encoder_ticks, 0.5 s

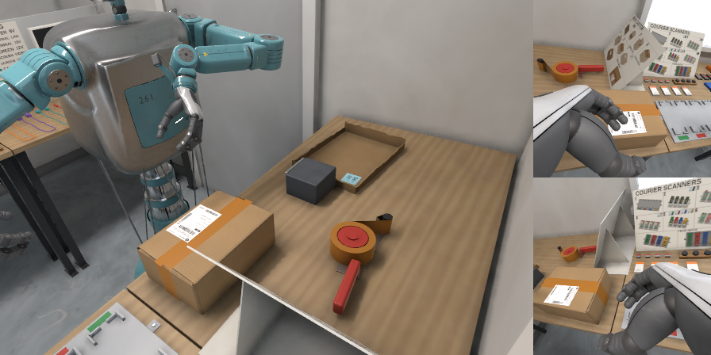R joints -8 67 43 82 109 -94 13, 361 -508 270, -14 77 -62, 96 -5 -28, 52, tips 15 13 124, 21 80 125, 4 80 125. L joints 87 12 -86 125 41 -75 144, 358 -145 270, -12 -77 -63, -96 -7 27, 52, tips 15 -14 124, 21 -80 126, 4 -80 125. Torso joints 325. Base. Camera 990 -579 645, -51 64 -57, 81 59 -6
1955,2813,2533,2976,3288,975,2192,52,15,13,124,21,80,125,4,80,125,3041,2181,1073,3472,2509,1192,3683,52,15,-14,124,21,-80,126,4,-80,125,325,0,0,2048

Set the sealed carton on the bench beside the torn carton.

1956,2813,2530,2974,3288,976,2191,52,15,13,124,21,80,125,4,80,125,3041,2182,1076,3469,2515,1195,3680,52,15,-13,124,21,-80,126,4,-80,125,325,61,50,2037
